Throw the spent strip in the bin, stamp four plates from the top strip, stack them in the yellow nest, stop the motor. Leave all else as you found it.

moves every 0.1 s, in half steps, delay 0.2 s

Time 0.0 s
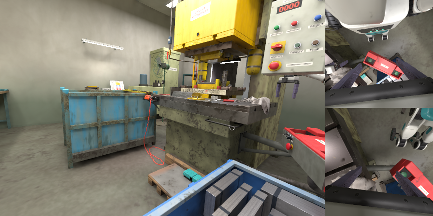C509 R770513546500600500514500401128e832448589 L797436452500600500514500401128e841405403

hold
R500496500 L500496500
R500482500e500482500 L500482500e500482500
R500466500e500464500 L500466500e501464499
R500454500e500454500 L500454500e500456500
R500448500e501454499 L500446500e511454515
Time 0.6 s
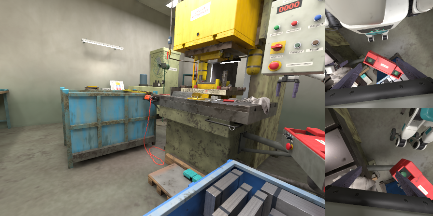C509 R770510546500600500514500401128e832447589 L796433452500600500514500401128e841404403

R500450500e501454499 L500450500e509456513
R500456500e500458500 L501458501e503458503
R500460500e500460500 L500460500e500460500
R500460500e500458500 L499460499e500458500
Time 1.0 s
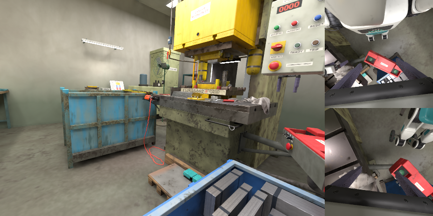C509 R770500546500600500514500401128e832437588 L797422452500600500514500401128e842394405

R500466500e499462501 L500466500e489462488
R500480500e499472501 L500480500e490468482
hold
R500500500
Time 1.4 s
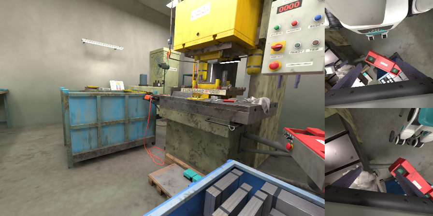C509 R770492546500600500514500401128e832428589 L797414452500600500514500401128e841385404

hold
hold
hold
B496500500
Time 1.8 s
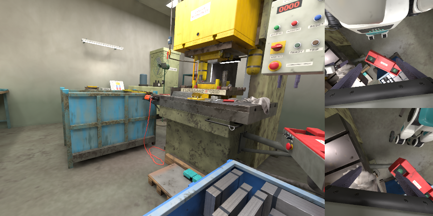C509 R770492546500600500514500401128e832426589 L797414452500600500514500401128e841383403

B484500500
B469500499
B456500499
B448500499
B447500500
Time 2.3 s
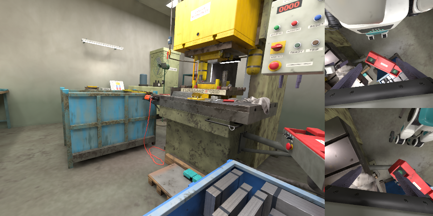C509 R775492547501600500514500401128e838426590 L802414453500600500514500401128e847383404

B452500500
B464500499
B480500499
B494500501
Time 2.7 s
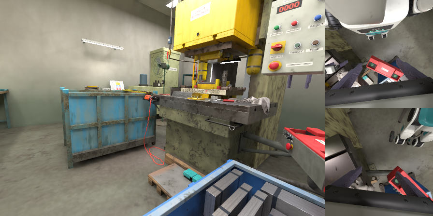C509 R799491550500600500514500401128e860426593 L826414456500600500514500401128e869383407

B501500507
B502500515
B501500524
R501498499 B500500532
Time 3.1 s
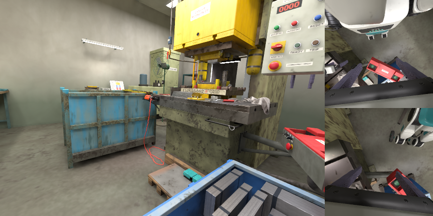C509 R803492551500600500514500401128e865426593 L830414456500600500515500401128e875383407

B499500540
R499500499 L499500499 B499500547
B499500553
R499500499 B500500559
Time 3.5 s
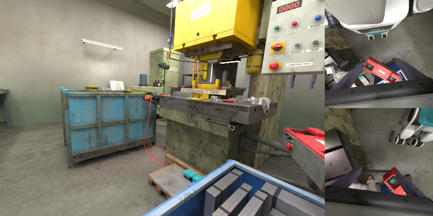C509 R795492540500600500523500403128e853426589 L831414449500600500524500403128e880383405

B500500565
B500500571
L501500499 B500500575
B500500577
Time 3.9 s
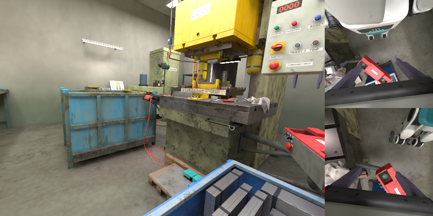C509 R784492520500600500540500408128e832426577 L836414436500600500540500409128e892383401

B500500579
B500500581
R501500499 B500500582
B500500582
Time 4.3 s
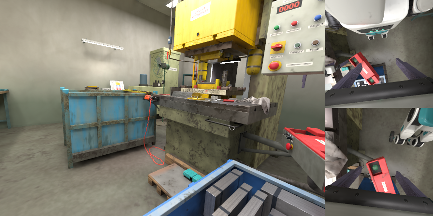C509 R775492490500600500560500420128e808426557 L845414421500600500561501420128e907383400

B500500581
B500500579
B500500576
B500500572
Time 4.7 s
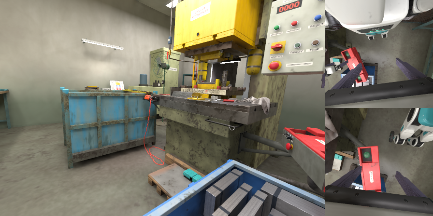C509 R773492456500600500578500438128e789426530 L858414407499600500578501438128e924383402

B500500567
B500500562
B500500557
R499500501 B500500551
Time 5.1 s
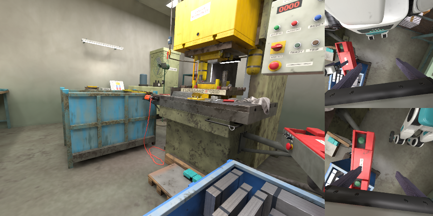C509 R779492427500600501590500456128e778426502 L872414398499600500590501457128e938383408

B500500543
B500500535
L499500501 B500500527
B500500520
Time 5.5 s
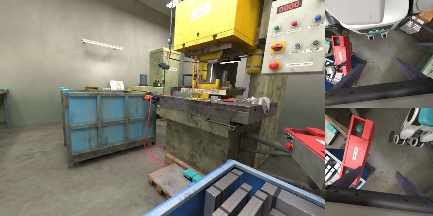C509 R786492408500600500596500471128e774426482 L884414393499600500596501471128e947383413

R499500501 B500500511
L497500500 B501500504
B506500500
B515500499
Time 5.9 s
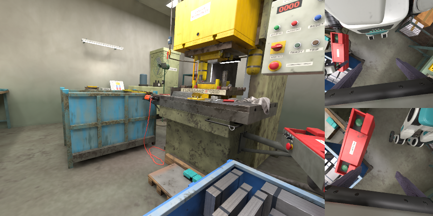C509 R790492401500600500597500477128e773426474 L888414392499600500597501478128e950383416

B524500500
R500502497 L500502494 B532500500
B539500500
B546500500
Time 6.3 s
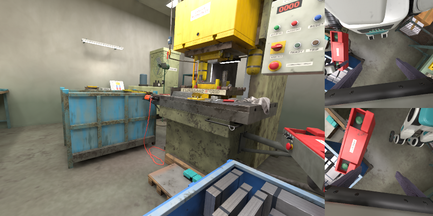C509 R789491396500600500597500477128e771426468 L886414387499600500597500478128e948383410

B552500500
B558500499
B563500499
B566500499
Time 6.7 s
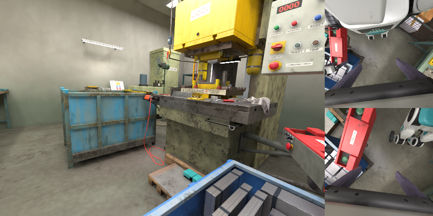C509 R785491377500600500597500477128e767426450 L882414368499600500597500478128e944383391

B568500499
B569500499
B569500500
B569500500
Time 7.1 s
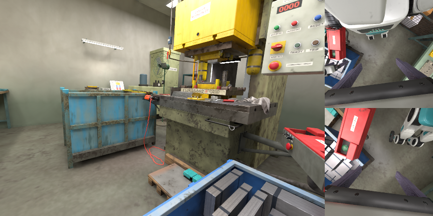C509 R778492349500600500597500477128e760426422 L875414340500600500597500477128e937383363

B567500499
B564500499
B560500500
B556500500
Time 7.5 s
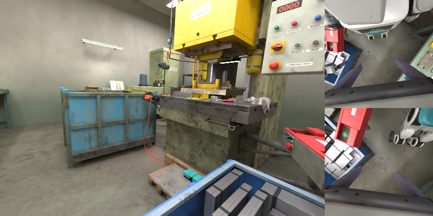C509 R771492320500600500597500477128e754426393 L868414310500600500597500477128e930383334

B550500499
B543500499
B535500500
B528500500
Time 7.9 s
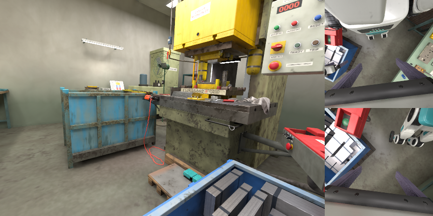C509 R765492296500600500597500476128e748426369 L862414286500600500597500477128e924383310

B520500500
B511500500
B505500499
B505500496
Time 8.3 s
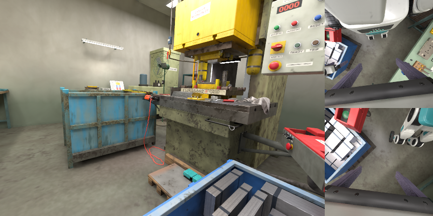C509 R762492283500600500597500476128e745426357 L859414274500600500597500477128e921383297

B512500491
B521500486
B529499481
B536499476
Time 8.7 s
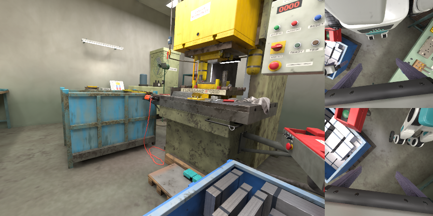C509 R760491282500600500597500475128e744426355 L858414272499600500597500476128e920383294

R499500501 B542499471
B548499467
B553498463
B557498460
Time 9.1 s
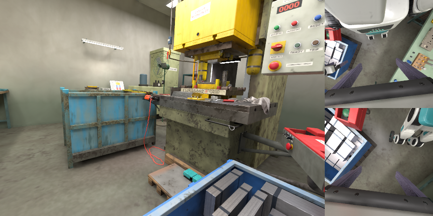C509 R752491276500600500595500468128e741427351 L849414259499600500595500469128e912383276

L497500500 B561497457
B565497454
B568497452
B570497451
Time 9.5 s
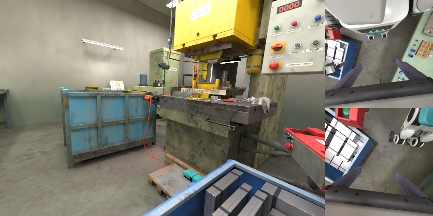C509 R737491268500600500590500457128e735427343 L831414239499600500591500458128e896383249

B571497451
B571497451
B571497451
B570497451
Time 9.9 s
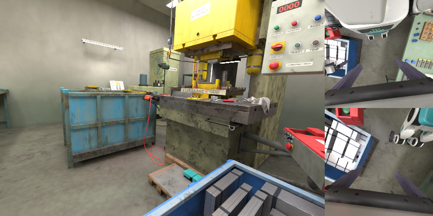C509 R718491261500600500583500444128e727427336 L806414218500600500583500445128e872383219

B567497453
B564497455
R500500503 B560497458
B556498461
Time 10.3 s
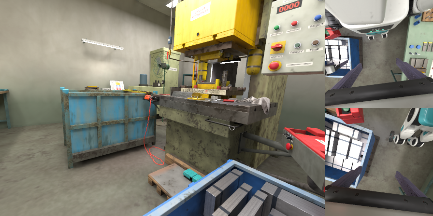C509 R697492256500600500574500433128e718427329 L778414201500600500574500433128e844383192

B551498464
B546499468
B539499473
B532499478
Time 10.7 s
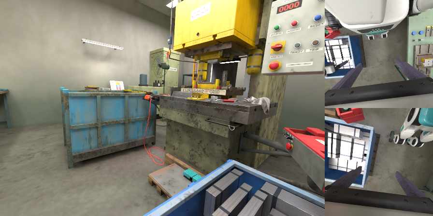C509 R680492255500600500565500424128e709427325 L754414190500600500566500424128e818383173

B525500482
R501500499 B518500487
B511500492
hold
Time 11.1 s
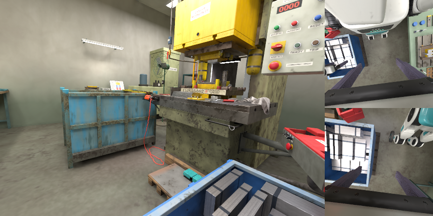C509 R670492255500600500560500420128e704427323 L739414185500600500560500420128e801383164

R501498501 B504500500
L503500500 B510500501
B518500501
B524500500
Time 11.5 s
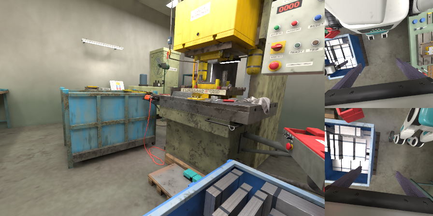C509 R668492255500600500559500419128e703426322 L736414185500600500559500419128e798383162

B530500500
B536500501
B541500501
B546500501
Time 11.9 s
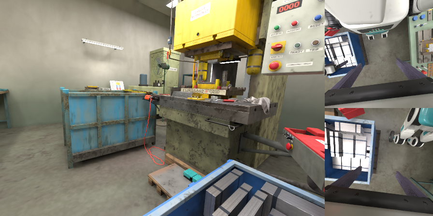C509 R660491249500600500559500419128e695426316 L728414179499600500559500419128e790383156

B551500501
B556500501
B560500501
B563500501
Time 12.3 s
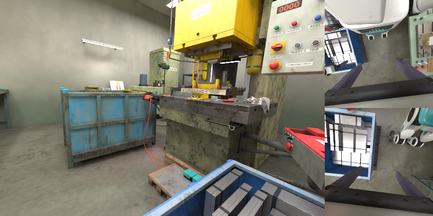C509 R644491237500600500559500419128e678426304 L712414167499600500559500419128e775383144

B565500502
B568500502
B570500501
B572501501
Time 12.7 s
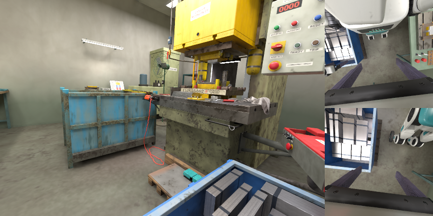C509 R622491220500600500559500419128e656426287 L690414150500600500560500420128e753383128

B573501502
B573500502
B572500501
B571500501
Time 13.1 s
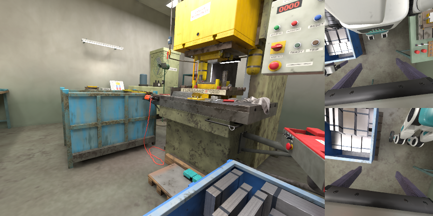C509 R597491201500600500560500420128e630426268 L666414131500600500560500420128e728383109

B570500502
B568500502
B565500501
B562500501
